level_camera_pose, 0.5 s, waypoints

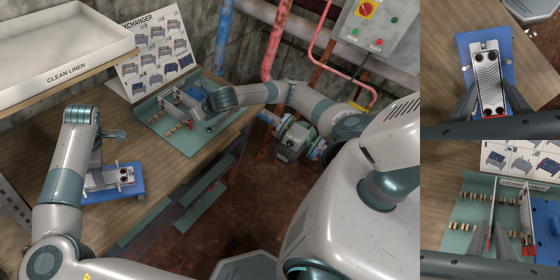R -14 792 801, -50 77 41, 63 0 77, 20. L -256 777 489, 0 100 0, 27 0 -96, 59. Base. Camera 848, 8 75 65, 99 -11 0
R497698450450577541563500577020 L436694372500600500527500404059 B500500500

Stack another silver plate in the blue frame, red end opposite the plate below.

R497698450450577541563500577006 L436694372500600499527499404076
